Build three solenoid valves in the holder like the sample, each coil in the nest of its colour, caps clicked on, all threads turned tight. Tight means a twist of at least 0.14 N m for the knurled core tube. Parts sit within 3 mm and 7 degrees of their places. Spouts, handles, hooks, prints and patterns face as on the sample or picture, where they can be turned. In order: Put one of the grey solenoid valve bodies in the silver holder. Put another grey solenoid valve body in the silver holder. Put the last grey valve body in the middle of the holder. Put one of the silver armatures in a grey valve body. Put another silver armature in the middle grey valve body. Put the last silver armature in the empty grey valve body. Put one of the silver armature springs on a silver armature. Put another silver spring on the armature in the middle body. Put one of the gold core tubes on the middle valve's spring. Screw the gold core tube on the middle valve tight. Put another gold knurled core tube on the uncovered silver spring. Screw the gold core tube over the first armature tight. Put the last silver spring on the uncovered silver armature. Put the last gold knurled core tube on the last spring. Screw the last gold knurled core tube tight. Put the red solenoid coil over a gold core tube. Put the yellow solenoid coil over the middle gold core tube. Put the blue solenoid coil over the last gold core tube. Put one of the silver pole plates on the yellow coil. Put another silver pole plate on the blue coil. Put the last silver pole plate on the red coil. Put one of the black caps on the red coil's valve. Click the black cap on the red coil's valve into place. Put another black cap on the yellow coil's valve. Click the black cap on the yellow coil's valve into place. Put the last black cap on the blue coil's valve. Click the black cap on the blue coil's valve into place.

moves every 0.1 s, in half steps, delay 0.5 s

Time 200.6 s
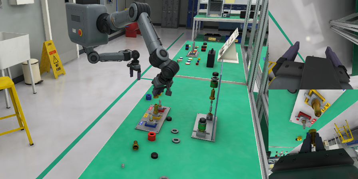C524 R530643559475579556408500460018e505540581 L503700773500600500561500421094e415645755

hold
hold
R500500500
R500502500
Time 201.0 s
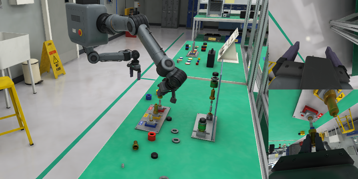C524 R536645563472566569407500463018e504554577 L503700774500600500561500421094e415645755

R500512500
R500522500
R502524501
R500522500
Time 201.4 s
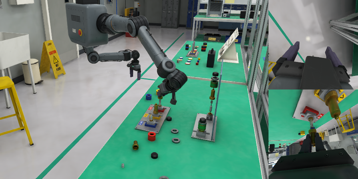C524 R536646563472566570407500463018e504555577 L503700773500600500561500421094e415645755

R500524500
R500528500
R500526500
R500520500
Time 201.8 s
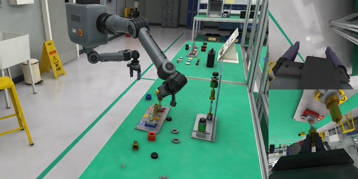C524 R536649563472566570407500463018e504557577 L503700773500600500561500421094e415645755

R501510498
R501504498
hold
hold
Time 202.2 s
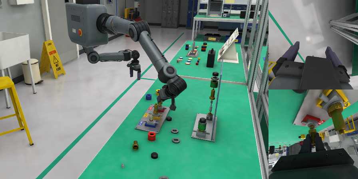C524 R536655564472566570407500463018e506561578 L503700773500600500561500421094e415645755

hold
R500500500500500500522
hold
hold
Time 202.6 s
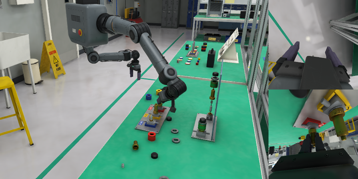C524 R536657564472566570407500463018e506563578 L503700773500600500561500421094e415645755

hold
hold
hold
hold
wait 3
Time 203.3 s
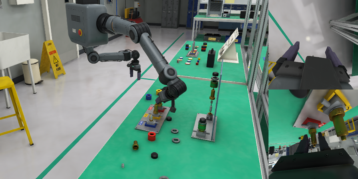C524 R536657564472566570407500463040e506563578 L503700773500600500561500421094e415645755

R498502499495500497500
R498504499489500495500
R498504499484500495500
R500504500481500493500
R502504501479502489500
R502504501477502488500e517438522
R501504498474500489500
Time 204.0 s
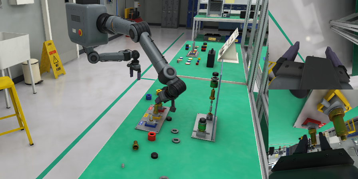C524 R536657563472568568407500462040e506562578 L503700773500600500561500421094e415645755

R500506500471500489500e517438527
R500508500470500488500
R498506499468500487500
R498506499466500486500
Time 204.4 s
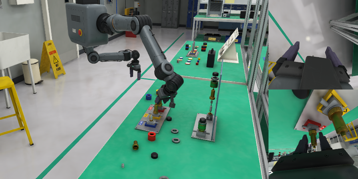C524 R536658564478579557407500463040e508553580 L503700773500600500561500421094e415645755

R500506500466500486500
R500508500468500487500
R499506497470500488500
R499506497471500489500
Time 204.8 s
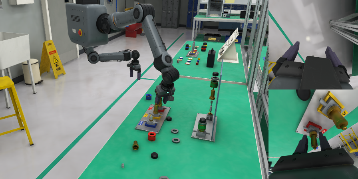C524 R536660564485591538407500463040e512540586 L503700773500600500561500421094e415645755

R500504500479500492500
R500502500487496494500
R500502500494470499500
R500502500498436499500
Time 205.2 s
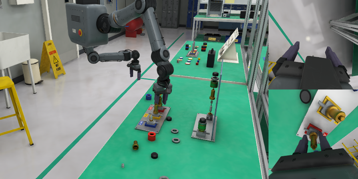C524 R536662564495599514407500463040e514529593 L503700773500600500561500421094e415645755

R503500499500412500500
R500500500500398500500
R500500500500394500500
R500500500500392500500
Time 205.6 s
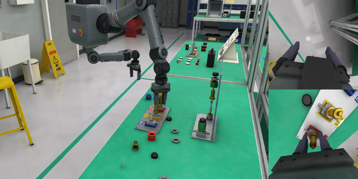C524 R536662564500600500409500459040e515525596 L503700773500600500561500421094e415645755

R500498500500392500500
R500498500500394500500e530512528
R500500500500402500500
R500502500500416500500
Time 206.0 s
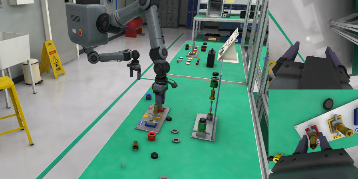C524 R536662564500600500456500410040e519526599 L503700773500600500561500421094e415645755

R502500501502450501500
R500500500502482501500
hold
R498500499500502500460
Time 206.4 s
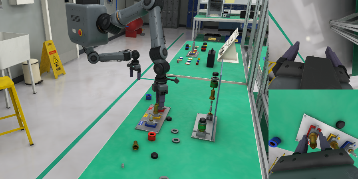C524 R536662564500600500534500406040e525528605 L503700773500600500561500421094e415645755

hold
hold
hold
hold
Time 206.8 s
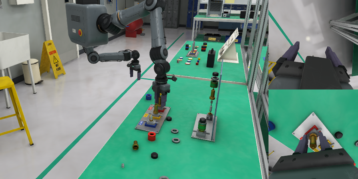C524 R536662564500600500562500422040e528530607 L503700773500600500561500421094e415645755

hold
hold
hold
R500500500500530500500
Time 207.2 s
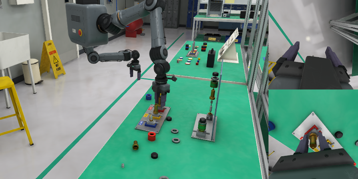C524 R536662564500600500561500421029e528530607 L503700773500600500561500421094e415645755

R500500500500564500500
R500500500500588500500
R500500500500602500500
R500500500500608500500
R500500500500608500500
R500500500500608500500e478494482
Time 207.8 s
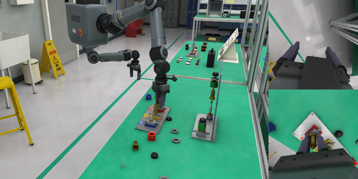C524 R536662564500600500554500416026e527529606 L503700773500600500561500421094e415645755

R500500500500608500500
R500500500500608500500
R500502500500608500500
R500502500500608500500
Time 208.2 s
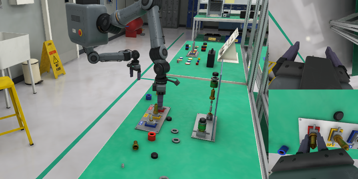C524 R536662564500600500483500401026e522527602 L503700773500600500561500421094e415645755

R500502500500608500500
R500502500500608500500
R500502500500608500500
R500502500500608500500e480504483
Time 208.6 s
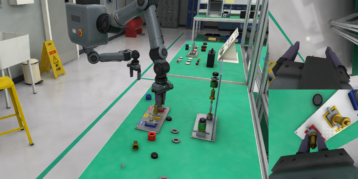C524 R536662564500600500416500445026e516526597 L503700773500600500561500421094e415645755

R500502500500608500500
R500502500500608500500
R500502500500608500500
R500502500500608500500
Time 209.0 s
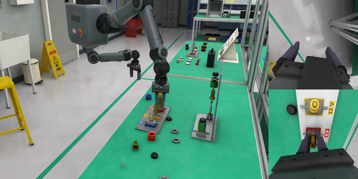C524 R536662564500600500403500524026e510525592 L503700773500600500561500421094e415645755

R500502500500606500500
R500502500500594500500
R500502500500576500510
R500502500501544498509
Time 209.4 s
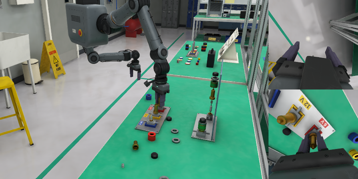C524 R536662564500600500452500588026e505526588 L503700773500600500561500421094e415645755

hold
R502502501500502500500
hold
R501500498
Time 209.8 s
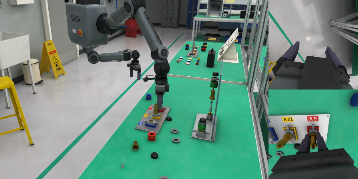C524 R536662564500600500527500596026e499528583 L503700773500600500561500421094e415645755

R501498498500494500500
R500498500500468500500
R500500500500440500500
R500500500500416500500
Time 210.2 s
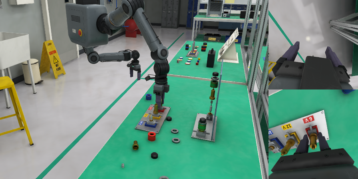C524 R536663564500600500546500589036e497529582 L503700773500600500561500421094e415645755

R500500500500400500500
R500500500500392500500e531490522
R500500500500392500500
R500500500500392500500
